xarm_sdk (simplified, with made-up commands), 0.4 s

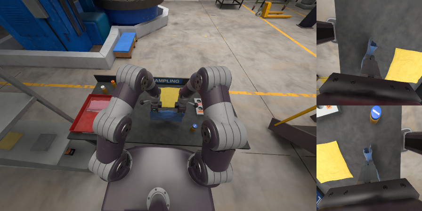R 432 -138 190, 0 0 -100, -100 4 0, 2. L 435 43 189, 0 0 -100, 100 -4 0, 2. Base. Camera 15 2 879, 57 3 -82, 5 -100 0
right.set_servo_cartesian([432.5, -138.2, 190.4, -179.9, -0.2, -92.3])
right.set_gripper_position(20)
left.set_servo_cartesian([434.8, 42.9, 188.5, -179.7, 0.2, 87.9])
left.set_gripper_position(20)
base.move(0.0, 0.0, 0.0)

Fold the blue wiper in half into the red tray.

right.set_servo_cartesian([447.2, -80.2, 208.7, -180.0, 0.1, -91.2])
right.set_gripper_position(0)
left.set_servo_cartesian([446.9, 99.7, 207.0, -179.7, -0.1, 88.6])
left.set_gripper_position(17)
